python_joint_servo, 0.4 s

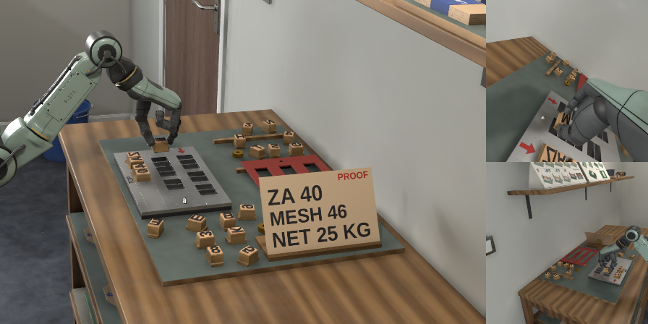R joints 8 2 137 -4 -101 4, 516 -54 85, 3 -1 -100, 97 -23 3, 12, tips 20 34 148, 21 78 150, 8 54 76, -14 52 68. Torso joints 628. Base. Camera -223 -1646 819, 47 78 -41, 87 -50 5
arm.servo_j([0.137, 0.044, 2.386, -0.064, -1.754, 0.061])
arm.gripper.move(0.012)
arm.move_thumb(0.020, 0.034, 0.148)
arm.move_index(0.021, 0.078, 0.150)
arm.move_middle(0.008, 0.054, 0.076)
arm.move_ring(-0.014, 0.052, 0.068)
torso.move(0.628)
base.move(0.000, 0.000, 0.000)

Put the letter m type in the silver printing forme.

arm.servo_j([0.139, 0.035, 2.384, -0.057, -1.741, 0.059])
arm.gripper.move(0.000)
arm.move_thumb(0.021, 0.047, 0.145)
arm.move_index(0.022, 0.065, 0.146)
arm.move_middle(0.008, 0.053, 0.077)
arm.move_ring(-0.014, 0.051, 0.068)
